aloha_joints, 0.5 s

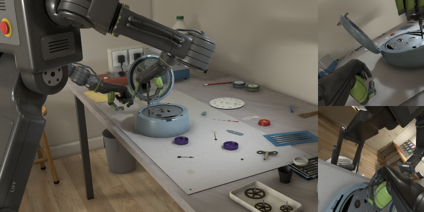R joints 56 41 -72 92 106 -84 -95, 367 -131 117, -3 9 -100, -74 67 9, 0, tips 18 35 106, 19 52 108, 6 45 63, -10 43 55, -22 42 50. L joints 49 41 -97 99 -13 -26 92, 449 53 26, 16 -33 -93, -83 46 -31, 3, tips 17 -34 107, 18 -60 107, 6 -43 74, -10 -40 66, -21 -39 59. Torso joints 472. Base. Camera -620 -997 554, 73 60 -33, 62 -78 -4
[0.860, 0.720, -1.685, 1.730, -0.227, -0.447, 1.610, 0.03, 0.017, -0.034, 0.107, 0.018, -0.060, 0.107, 0.006, -0.043, 0.074, -0.010, -0.040, 0.066, -0.021, -0.039, 0.059, 0.969, 0.715, -1.265, 1.605, 1.858, -1.464, -1.657, 0.00, 0.018, 0.035, 0.106, 0.019, 0.052, 0.108, 0.006, 0.045, 0.063, -0.010, 0.043, 0.055, -0.022, 0.042, 0.050, 0.472, 0.000, 0.000, 0.000]

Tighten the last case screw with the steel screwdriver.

[0.861, 0.720, -1.686, 1.728, -0.226, -0.446, 1.610, 0.03, 0.017, -0.034, 0.107, 0.018, -0.060, 0.107, 0.006, -0.043, 0.073, -0.010, -0.040, 0.066, -0.021, -0.039, 0.059, 0.786, 1.011, -1.212, 1.984, 1.511, -0.804, -0.740, 0.00, 0.020, 0.048, 0.100, 0.022, 0.040, 0.100, 0.006, 0.045, 0.063, -0.010, 0.043, 0.056, -0.021, 0.042, 0.050, 0.472, 0.000, 0.000, 0.000]
